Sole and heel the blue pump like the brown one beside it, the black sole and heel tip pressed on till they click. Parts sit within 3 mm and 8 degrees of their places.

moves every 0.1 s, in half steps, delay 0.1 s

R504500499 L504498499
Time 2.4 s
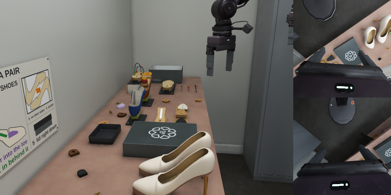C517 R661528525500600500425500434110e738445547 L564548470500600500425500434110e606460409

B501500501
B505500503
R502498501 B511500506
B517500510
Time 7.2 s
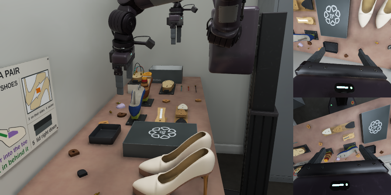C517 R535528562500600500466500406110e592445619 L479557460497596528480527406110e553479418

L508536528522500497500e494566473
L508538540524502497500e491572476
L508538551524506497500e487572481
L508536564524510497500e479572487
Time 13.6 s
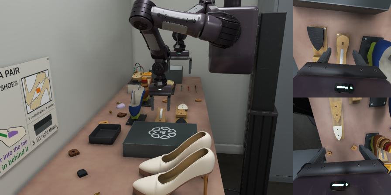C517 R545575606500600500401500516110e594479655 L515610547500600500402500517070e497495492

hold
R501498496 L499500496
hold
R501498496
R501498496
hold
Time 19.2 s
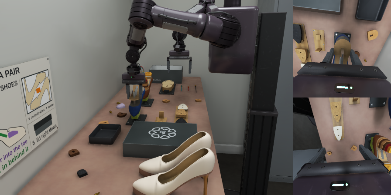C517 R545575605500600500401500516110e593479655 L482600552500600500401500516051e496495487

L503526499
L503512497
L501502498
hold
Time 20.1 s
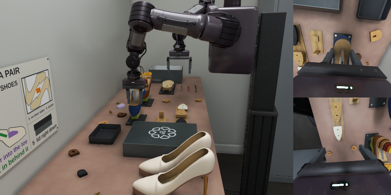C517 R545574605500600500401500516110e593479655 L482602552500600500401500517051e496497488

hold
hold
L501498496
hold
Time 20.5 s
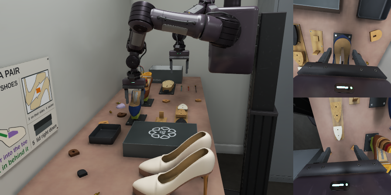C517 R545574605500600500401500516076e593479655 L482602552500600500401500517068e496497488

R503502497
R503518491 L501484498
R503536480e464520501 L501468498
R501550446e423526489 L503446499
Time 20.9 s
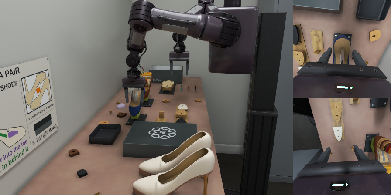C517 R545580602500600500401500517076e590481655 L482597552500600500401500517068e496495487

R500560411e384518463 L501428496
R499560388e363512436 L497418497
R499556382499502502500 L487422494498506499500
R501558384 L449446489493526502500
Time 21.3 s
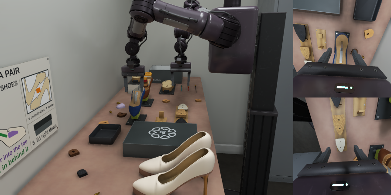C517 R545594578500600500401500517076e562485642 L479581552500600499402500521068e499487485

R503566398 L411478487490546505500
R502572425 L398514489487560506500e508496564
R501568454 L404538491485566508500e504514569
R501552479 L414554492485568512500e495540553
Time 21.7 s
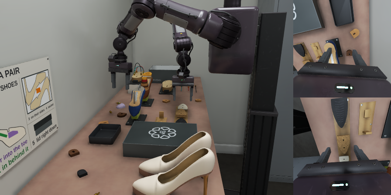C517 R545609563500600500402500517076e543497625 L457585549493599490422500562068e500485496

R503532492 L427568492487568513500e487564532
R503514499 L439582492491566514500e484576518
L451590494493562515500e485576506
L468588496493552515500e488574498
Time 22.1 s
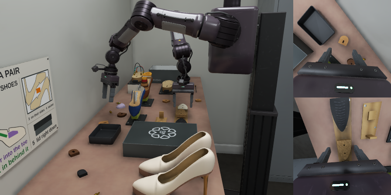C517 R545612563500600500402500517076e542500623 L445601548480598490455500589068e497499500

L482578496496540511500e492566499
L494558498500524506500
L500536500501510504500
L502516501
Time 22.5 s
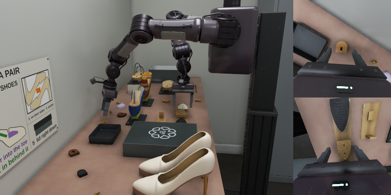C517 R545612563500600500402500517076e542500623 L442614548473596493474500597068e496509499

hold
hold
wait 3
R504500501 L504498499
hold
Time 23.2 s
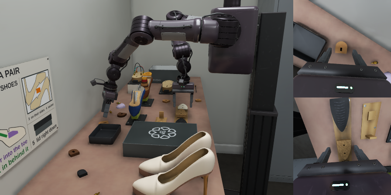C517 R545612563500600500402500517076e542500624 L442615548473596493474500596068e496509499

hold
L502496501
hold
L503500499
L505512497
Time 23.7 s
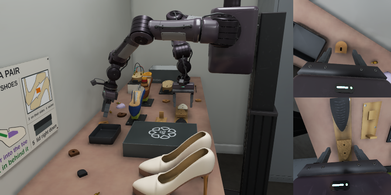C517 R545612563500600500401500517076e542500624 L442614548473596493474500596068e496509499

L507526498e501532504
L509538499e501544504
L508544496500502500500e503536509
L505538497e504530514
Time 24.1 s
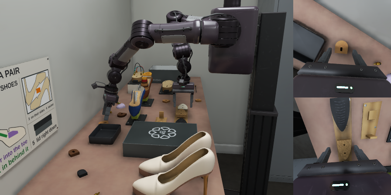C517 R545612563500600500402500517076e542500624 L443621548473596493474500597068e496516499

L504524499
L504514499
L503506499
L502502501
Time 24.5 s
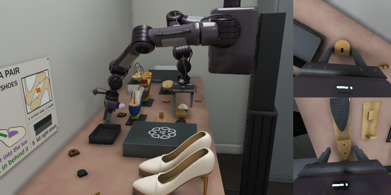C517 R545612563500600500402500517076e542500624 L444627548473596493475500597068e497518500

hold
L503498499
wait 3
L503498499500500500473
hold
hold
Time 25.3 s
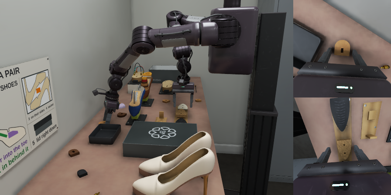C517 R545612563500600500402500517076e542500624 L443627548473596493475500597068e497519500

hold
hold
hold
L503490499
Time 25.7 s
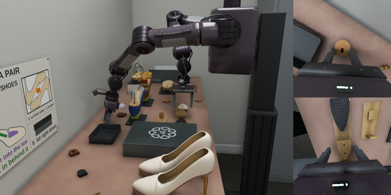C517 R545612563500600500402500517076e542500624 L443627548473596493475500597049e497519500

L503476499
L504452499500494500500
L507426498500484500500
L515406499500470500500
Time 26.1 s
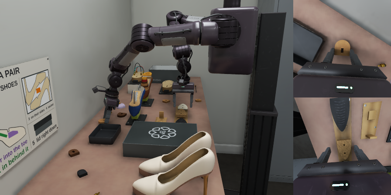C517 R545612563500600500402500517076e542500624 L444620547473596492471500596049e496513498

L525394500500454500500
L536392499498444499500e506454519
L548398501499440497500e512440527
L560406503499438497500e519430532
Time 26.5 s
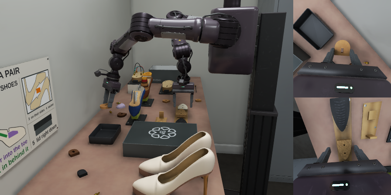C517 R545612563500600500401500517076e542500624 L449597548477596484440499580049e497501499

L570414504498436499500e523432531
L582426506500436500500e525438527
L596438509501440498500e527438521
L599460508499448497500e525450521
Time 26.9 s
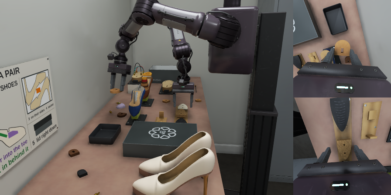C517 R545612563500600500401500517076e542500624 L465579549487596476410499544049e502485502

L590488507499458497500e519468519
L566512505499472497500e513484517
L535522503500486500500e508496515
L515518501500494500500e503504511
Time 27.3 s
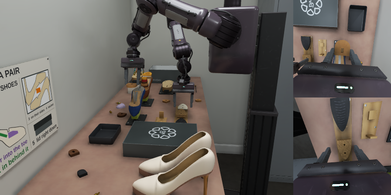C517 R546612563500600500401500517076e542500624 L482578551495596473402499517049e505480505

hold
L503502499
hold
L503498499
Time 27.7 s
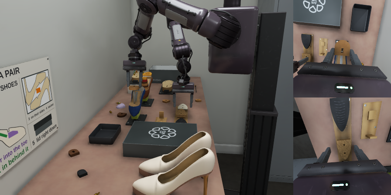C517 R545612563500600500402500517076e542500624 L482580551495596473401500517049e505480506

R500506500 L503502499
R497518501 L502512501500502500500e501504509
R495532503 L500516500e503504511
R492544506 L500514500e500506506
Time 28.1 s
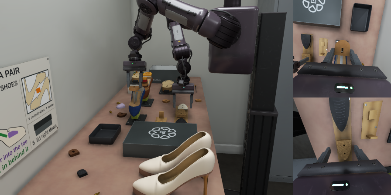C517 R545616564500600500402500517076e541503623 L482582551495596473402500518049e505481507

R494544504 L503514499e498510506
R499532502 L503518499
R503520499 L503530499
R501512498 L503548499
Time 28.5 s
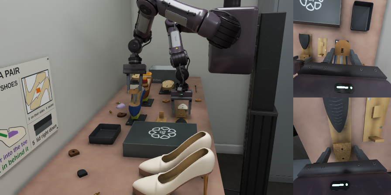C517 R544623565500600500401500517076e540508622 L482586551495596473402500517049e505483508

R501506498 L503558497
L503556499
L503542499
L503522499
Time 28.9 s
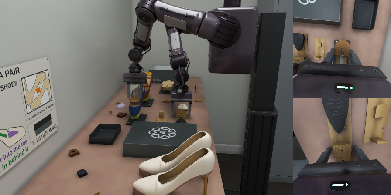C517 R543625564500600500401500517076e540509622 L482599551495596473402500517049e503491510

L503508499
hold
hold
hold
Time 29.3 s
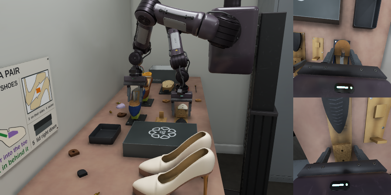C517 R544625564500600500401500517076e540509622 L482600551495596473402499517049e502492510

R502500501500500500472 L503502499500500500513
hold
hold
hold
hold
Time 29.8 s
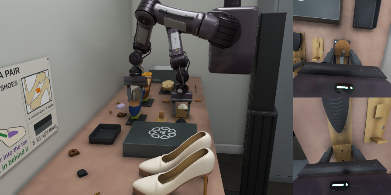C517 R544625564500600500401500517057e540509622 L482600551495596473402500517062e502492510

hold
L503488499
L503474499
L503458499
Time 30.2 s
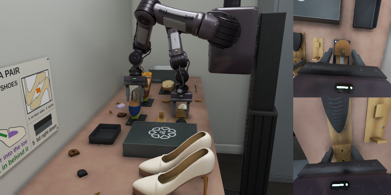C517 R544625565500600500401500517057e540509622 L482598551495596473402499517062e503490509

L503438499e511462493
L504430493501506498500e513452485
L510436482501514498500
L516456472503534499500
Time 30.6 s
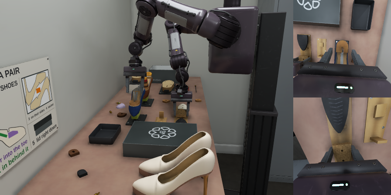C517 R544625565500600499401500517057e540509622 L483584550494596474403500522062e505481505

L521480463504560499500
L522498459505576497500
L521504461506580496500
L520506466506580494500e496494431
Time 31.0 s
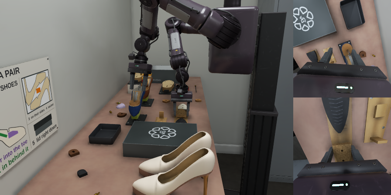C517 R544625564500600499401500517057e540509622 L488583540484598485433500574062e505473491

L521506469504580493500e496500431
L520506471502582494500e499502434
L520508473502582494500e496514431
L521508473503582492500e493528426
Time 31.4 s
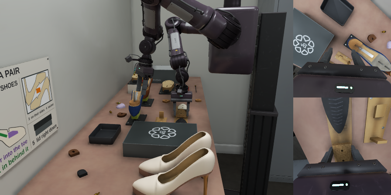C517 R544625564500600499401500517057e540509622 L492584534483599498489500599062e505474475

L522508472501582492500e496532429
R501492498 L520508471498582493500e496536435
R502478501 L522510472497582495500e499538441
R497452501 L523510470496582494500e502534450
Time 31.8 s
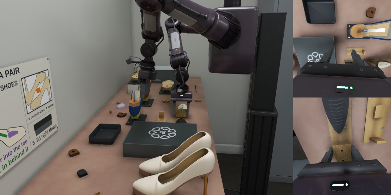C517 R543622564500600500401500517057e540507623 L495586529489599505543500591062e505482460

R491422503 L523510470496582494500e504532461
R472402509 L523512470496582494500e504528468
R451396515 L523516468493582496500e502522475
R429400518 L521518467492582497500e501526479
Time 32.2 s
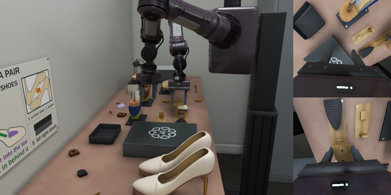C517 R537603566500600500401500517057e546492627 L500589521497600505588500548062e506488451

R415410522 L521522467492582497500e500522481
R403420525 L519524468494574500500e500522487
R397430525 L517526474494562500500e496524492
R392442525 L513526481496546501500e495524496
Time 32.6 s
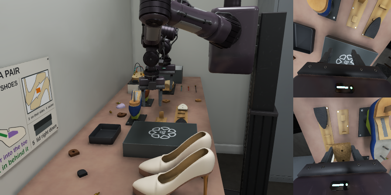C517 R515585571500600499401500517057e551482628 L504595515500600501600500495062e506493448

R387452528502500501500 L508522490498524499500e495514503
R394468528 L505514497500510500500
R410488523 L502506501
R437506517
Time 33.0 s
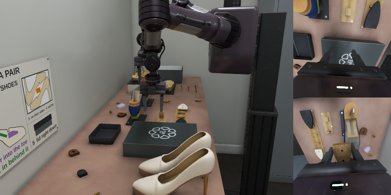C517 R490578577501600500401501517057e547480620 L505599513500600501598500482062e505495448

R467516510
R490516505
R501508503
hold
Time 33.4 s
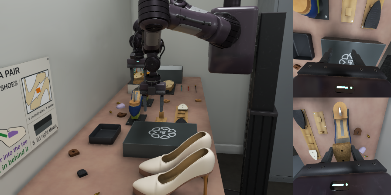C517 R487580578500600500401500517057e545483618 L505599513500600501598500483062e506495448

hold
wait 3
R503498503 L503498503
hold
hold
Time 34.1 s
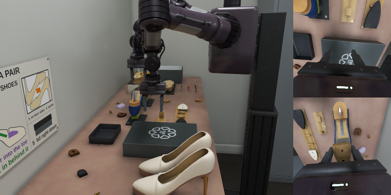C517 R487580578500600500401500517057e545483618 L505599513500600501598500483062e505495448

hold
R501506503
R499514502497502501500
R497516501
